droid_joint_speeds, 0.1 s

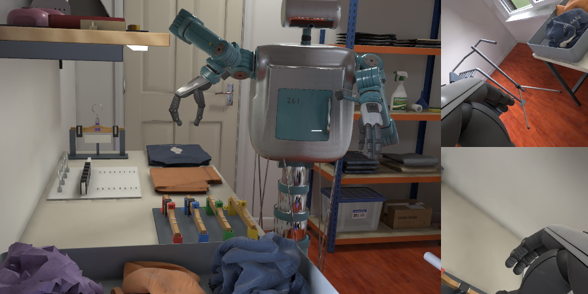R joints 131 43 -137 95 86 -93 129, 495 -400 320, 0 0 -100, 2 -100 0, 34, tips 15 22 124, 23 71 126, 6 71 125. L joints 47 4 -25 103 6 -106 26, 545 119 266, 0 0 -100, -100 0 0, 96, tips 15 12 123, 21 -106 124, 4 -106 125. Torso joints 375. Base. Camera 1900 -292 548, -98 -1 -21, -1 100 4

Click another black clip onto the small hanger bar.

[0.03, 0.03, 0.00, 0.05, -0.01, -0.01, 0.02, 0.65, 0.000, 0.000, 0.000, 0.000, 0.000, 0.000, 0.000, 0.000, 0.000, -0.01, 0.00, 0.00, 0.04, -0.01, -0.03, 0.01, 0.00, 0.000, 0.000, 0.000, 0.000, 0.000, 0.000, 0.000, 0.000, 0.000, 0.000, 0.180, 0.159, -0.41]
